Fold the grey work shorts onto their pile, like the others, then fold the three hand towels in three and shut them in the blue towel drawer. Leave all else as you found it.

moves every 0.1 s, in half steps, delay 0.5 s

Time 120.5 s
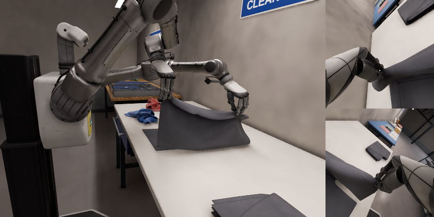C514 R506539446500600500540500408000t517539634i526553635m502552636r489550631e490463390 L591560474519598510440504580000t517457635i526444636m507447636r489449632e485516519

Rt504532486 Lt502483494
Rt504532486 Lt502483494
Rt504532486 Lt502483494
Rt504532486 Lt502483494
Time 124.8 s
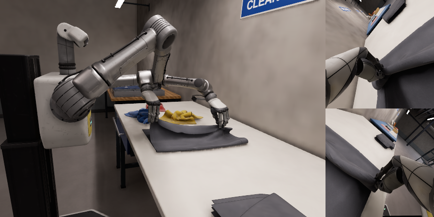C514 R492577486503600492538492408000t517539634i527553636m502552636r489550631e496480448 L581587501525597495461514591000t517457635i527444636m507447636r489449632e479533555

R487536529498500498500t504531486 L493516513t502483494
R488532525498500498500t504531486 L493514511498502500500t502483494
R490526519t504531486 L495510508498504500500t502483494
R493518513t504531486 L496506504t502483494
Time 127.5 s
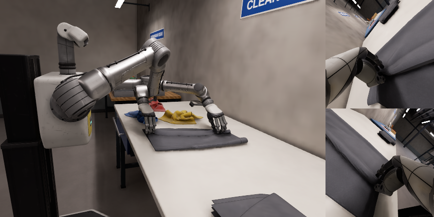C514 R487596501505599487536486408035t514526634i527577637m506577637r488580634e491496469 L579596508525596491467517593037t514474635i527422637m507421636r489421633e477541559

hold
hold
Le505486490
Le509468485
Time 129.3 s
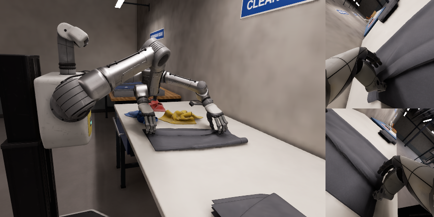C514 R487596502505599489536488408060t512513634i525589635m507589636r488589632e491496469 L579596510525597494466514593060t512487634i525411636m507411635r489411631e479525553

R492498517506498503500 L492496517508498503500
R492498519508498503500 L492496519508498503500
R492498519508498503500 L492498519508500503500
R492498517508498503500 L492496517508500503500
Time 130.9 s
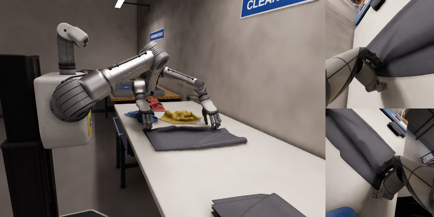C514 R480596519498600505541505409060t512513634i525589635m507589636r488589632e491501472 L574595528517598513461495592060t512487634i525411636m507411635r489411631e476516556

R493498509502500500500 L493498511
R495496506e506514501 L495496506
R498492500502498500500e508510497 L494492501
R502486498502496500500e504500496 L494488501500496500500
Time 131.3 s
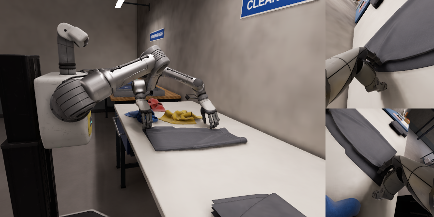C514 R479596524497600506542507410060t512513634i525589635m507589636r488589632e492504473 L572595532516598515459493591060t512487634i525411636m507411635r489411631e475515557

R502470496500490500500e501484492 L488474505498494500500
R503450494500486500500 L481460508496490500500
R505436492500484498500 L477448510494488499500e473476532
R507430493500482500500 L475442512492486499500e468480539
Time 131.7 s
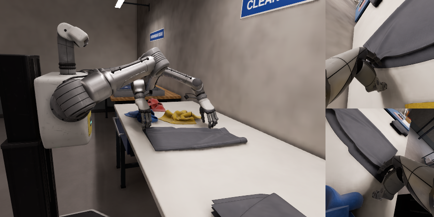C514 R478595526496600507543508410060t512513634i525589635m507589636r488589632e492506474 L571595535516597516459492591060t512487634i525411636m507411635r489411631e474514559

R507430495500480500500 L475444512492486499500
R509434495500480500500 L477448512494486499500
R507446493500484500500 L481458508494490499500e478486522
R503464494500490500500 L486470505496494500500e486500521
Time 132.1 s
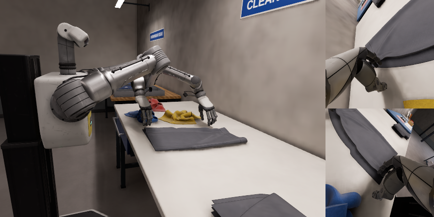C514 R479590526496600508548509413060t512513634i525589635m507589636r488589632e492503472 L569591537515598515455494589060t512487634i525411636m507411635r489411631e471509562

R500480498 L492486503498496502500e495510514
R500492498 L496494500
L498498498500500500500
hold
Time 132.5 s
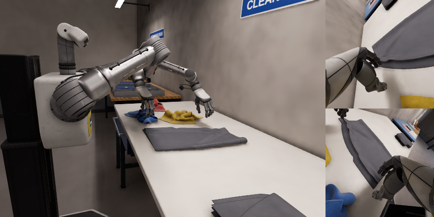C514 R480576525495600507560509420060t512513634i525589635m507589636r488589632e491493467 L564580540515598511446498584060t512487634i525411636m507411635r489411631e463502569

L498496496i500501500
R501496494500498500500t500497500i500503500m500503500r500503500 L501496494500498500500t500501500i500499500r500499500
R503492486500494498500t499496500i500505500m500505500r500505500 L505498492500496500500
R511486469500490498500 L511498485500490500500i500499500
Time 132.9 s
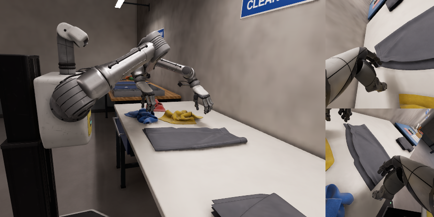C514 R481571525494600507563509423060t512513634i525589635m507589636r488589632e491490465 L562576541514599510443500582060t512487634i525411636m507411635r489411631e461501572

R518478451498482498500 L516498477498482502500
R528468434498476498500 L523496470498476502500
R535464425496472496500 L527496464498472502500
R537464421496472496500 L527496464498470502500e527482440
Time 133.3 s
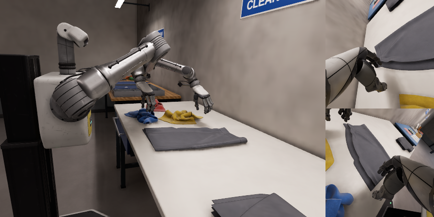C514 R481570525494600507564509423061t512512634i525589635m507589636r488590632e491490465 L563576540514599510443500582061t512488634i525411636m507411635r489411631e461501572

R537466421496470496500 L527498464496470502500e528484436
R537468421496470496500 L529498466498470502500e528490438
R539472421496470496500 L527498468498470502500e527498444
R541476421496470496500 L527498468498470502500e525500444
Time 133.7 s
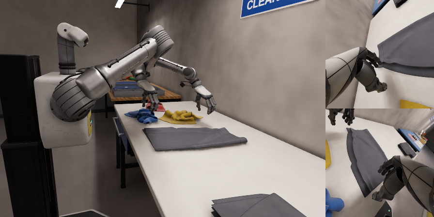C514 R485566516495600506573507432069t512509634i525594635m507594636r488594632e495485456 L566576537512599510434500575062t512488634i525410636m507411635r489410631e463499567

R541482423496470496500 L525498468498470502500e523504444
R541488423496472498500 L527496468498470500500e523506446
R541494421496472498500 L525500472498470500500
R543496424498472498500 L522502474496470502500
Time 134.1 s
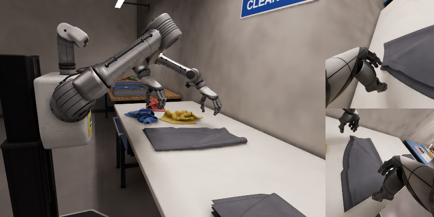C514 R494560500497600503586504449069t512509634i525594635m507594636r488594632e500478437 L573576530507599509419500559062t512488634i525410636m507411635r489410631e468495554

R545498422498470498500e503516380 L523502472496470502500e523520450
R545498424500470500500e495522375 L523506472498470500500e522526456
R545498424500472500500e489530375 L522510474498470500500e522532460
R549498424500472500500e483538374 L522512476496472500500e522538462
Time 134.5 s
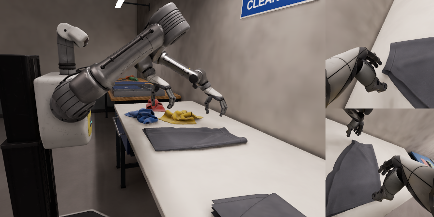C514 R503556483499600501595501469069t512509634i525594635m507594636r488594632e504476415 L579575524503600508408500539062t512488634i525410636m507411635r489410631e473494543

R551496426500472500500e475540379 L520516476496472502500e523544466
R551498428500472498500 L520520476498470502500e523552468
R549498428500472498500 L520522478498470500500e523556468
R551498426500470500500 L520522480496472500500e521560468
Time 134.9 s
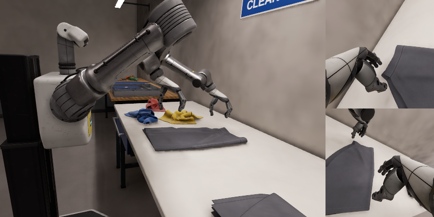C514 R513556467500600500600500491069t512509634i525594635m507594636r488594632e505479389 L584577518500600506402499518062t512488634i525410636m507411635r489410631e476496533

R553496426500470500500 L518522482496472502500e521568468
R552498432500474498500 L516522481496472502500e519572468
R546500440500476498500 L514522483498476500500e517572467
R534498455500482500500 L509518489500482500500e511566471
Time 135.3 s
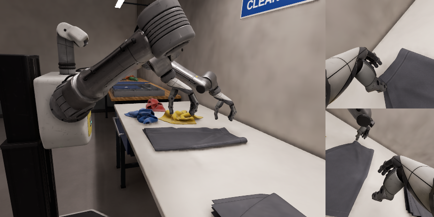C514 R524556452500600500599500511069t512509634i525594635m507594636r488594632e500487363 L589580513497600503400497497062t512488634i525410636m507411635r489410631e481503525

R523496470500488500500 L503510494500488500500
R511498485500494498500 L498504500498494500500
hold
hold
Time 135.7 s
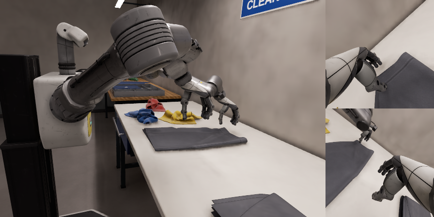C514 R535556436500600500595500532069t512509634i525594635m507594636r488594632e490496344 L594585508496600500403496476062t512488634i525410636m507411635r489410631e484514519

R496496502500500500500
hold
R498498502
L492498503
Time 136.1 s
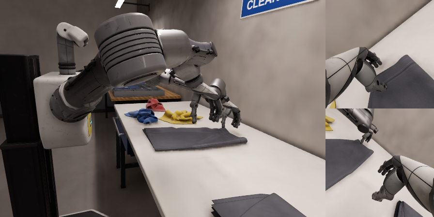C514 R541556429500600500591500541069t512509634i525594635m507594636r488594632e486500338 L596588506495600498406495467062t512488634i525410636m507411635r489410631e486523515

hold
hold
hold
hold
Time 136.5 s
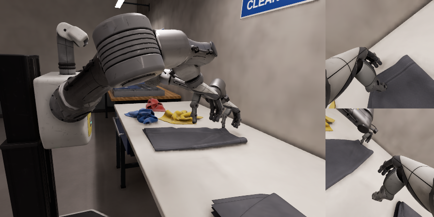C514 R541556429500600500591500542069t512509634i525594635m507594636r488594632e485500337 L596588506495600498406495467062t512488634i525410636m507411635r489410631e486523515

L494500501
L494504501
L494510501
L494516501
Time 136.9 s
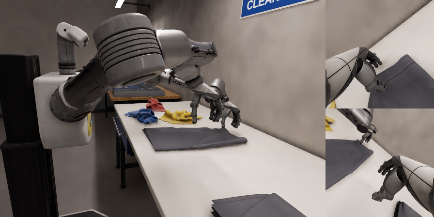C514 R542556429500600500591500542069t512509634i525594635m507594636r488594632e485500338 L596588506495600498406495467062t512488634i525410636m507411635r489410631e486522516

L494522501
L494524501
L494526501e504532500
L494524501e501532506
L494524501
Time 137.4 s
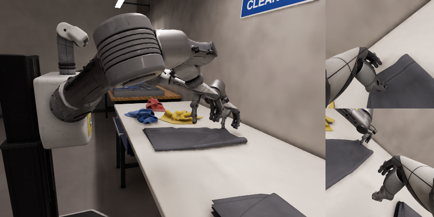C514 R542556429500600500591500542069t512509634i525594635m507594636r488594632e485500338 L596590506495600498406495467062t512488634i525410636m507411635r489410631e486523516

L494518501
L494514499
L494508501
hold
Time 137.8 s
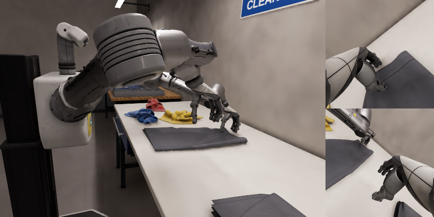C514 R542556429500600500591500542069t512509634i525594635m507594636r488594632e485500338 L596596506495600498406495467062t512488634i525410636m507411635r489410631e487526516

Lm500499500
hold
hold
L492500501t501496500i500503500m500504500r500504500
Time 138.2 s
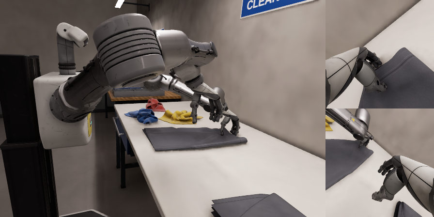C514 R542556429500600500591500542069t512509634i525594635m507594636r488594632e485500338 L596600506495600498406495467061t512488634i525410636m507411635r489410631e487530517

L490502501t501495500i500505500m500505500r500505500
L490502499500498500500t501495500r500505500
L488504499t501495500i500505500m500505500r500505500
Li500505500m500505500r500505500
L488504499t501496500i500505500m500505500r500505500
Lt501496500i500505500m500505500r500505500
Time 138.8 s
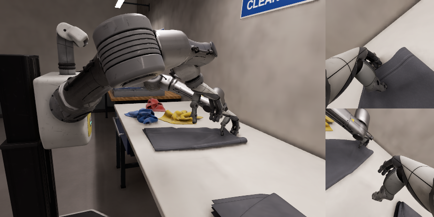C514 R542556429500600500591500542069t512509634i525594635m507594636r488594632e485500338 L596600506496600498406495467059t513487634i525411636m507412635r489412631e487530517

L490504499t501496500i500506500m500505500r500505500
L488504499m500505500r500505500
L488504499t501496501i499506500m500506500r500505500
L490504499t501496501i499506500m500506500r500505500e500510504
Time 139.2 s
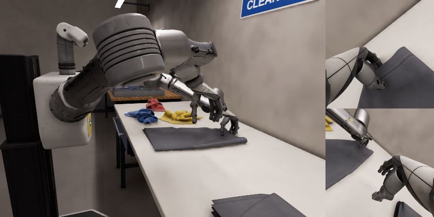C514 R541556429500600500591500542069t512509634i525594635m507594636r488594632e485500338 L595600506496600498406496466050t513483634i525415636m507418635r489419631e487528518

L490504497t501496500i500506499m500506499r500505500e501516508
L490504497t501494500i500506500m500506500r500505500
L490504497t501494500i500506500m500506500r500506500
L490504499m500505500r500506500
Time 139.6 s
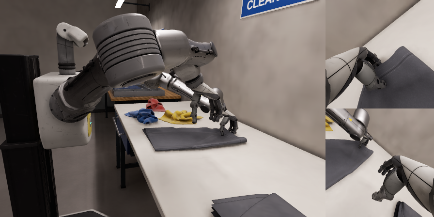C514 R541556429500600500591500542069t512509634i525594635m507594636r488594632e485500338 L594600506496600498406496466042t514480634i525420636m507423636r489425631e486526519

L492504499t501494500i500506500m500506500r500506500
L492504499t501494500i500506500m500506500r500506500
L492504499t501493500i500506500m500506500r500506500
L492504497t501493499i500507499m500507499r500506499
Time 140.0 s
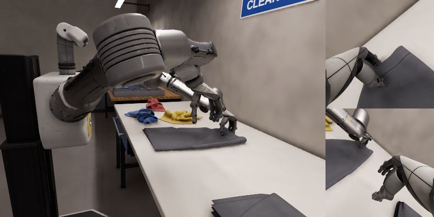C514 R541556429500600500591500542069t512509634i525594635m507594636r488594632e485500338 L593600506496600498406495466031t514475634i525427636m507430636r489431632e486526521

L492506497t501492499i500507499m500507499r500506499
L490506497t501497499i500507499m499507499r500506500
Lm499507499r500505500
Li500505500m500502499r500505500
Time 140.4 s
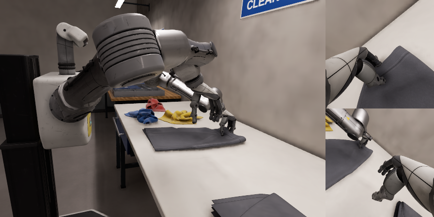C514 R541556429500600500591500542069t512509634i525594635m507594636r488594632e485500338 L592599505495600498406495466020t515471635i525433636m507437636r489438632e486524522

L494506499i500505500m500501499
Li499506500
Li499506499m500502499
Lt501486497i498508497m500506498
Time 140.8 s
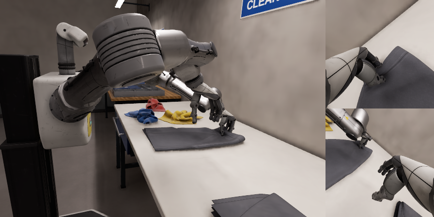C514 R541556429500600500591500542069t512509634i525594635m507594636r488594632e485500338 L591599505496600498406495466012t515469635i525440636m507442636r489445632e486523523

Lt503474492i497513494m499509496
Lt504466488i496516492m499511495
Lt504467488
Lt503469488i496516493
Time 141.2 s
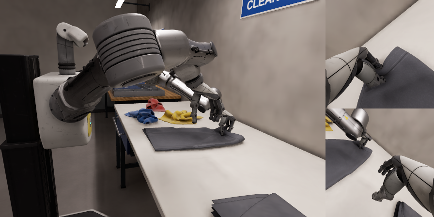C514 R541556429500600500591500542069t512509634i525594635m507594636r488594632e485500338 L591599505496600498406495466011t515470634i526443636m507442636r489448632e486523523

Lt503469488i496517492m499512494
Lt503469488i498519492
Lt503469488m499512494
Lt503469488
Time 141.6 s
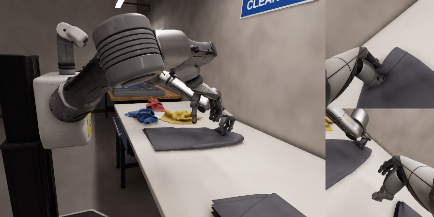C514 R541556429500600500591500542069t512509634i525594635m507594636r488594632e485500338 L591599505496600498406495466005t516466634i525446635m507443636r489449632e486523523

Lt504469488i497520491m498513494
L494504499t504469488
L492500499t504469488
L488492497t504469488m500513494
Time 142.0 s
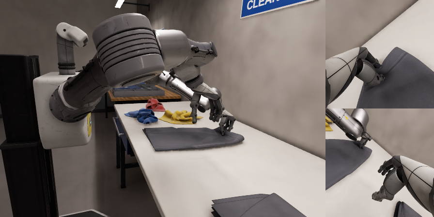C514 R541556429500600500591500542069t512509634i525594635m507594636r488594632e485500338 L591599505496600498406495466004t516464634i523445636m507443636r489449632e486523523

L484478497t504469488
L478462494t504468487
L470452493t504468487m501513494
L467450491500500498500t504468487
